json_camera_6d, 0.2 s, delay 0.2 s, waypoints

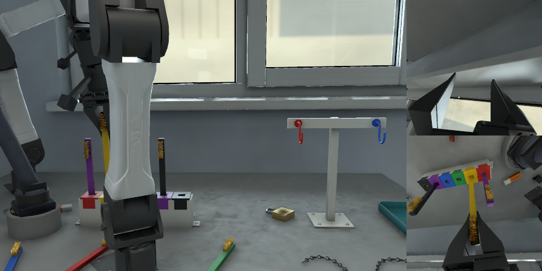R -203 -3 753, 11 86 50, -99 8 9, 11. L -308 -164 1110, 42 78 46, -71 -3 70, 75. Camera 308, -1 -99 -16
{"right": {"position": [-0.203, -0.003, 0.753], "rotation": [-0.040, 0.502, -0.864, -0.993, 0.077, 0.091], "gripper": 0.011}, "left": {"position": [-0.308, -0.164, 1.110], "rotation": [-0.565, 0.620, -0.545, -0.712, -0.033, 0.701], "gripper": 0.075}}

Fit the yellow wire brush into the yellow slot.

{"right": {"position": [-0.204, 0.001, 0.756], "rotation": [-0.038, 0.487, -0.873, -0.992, 0.087, 0.092], "gripper": 0.001}, "left": {"position": [-0.308, -0.164, 1.110], "rotation": [-0.565, 0.620, -0.545, -0.712, -0.033, 0.701], "gripper": 0.075}}
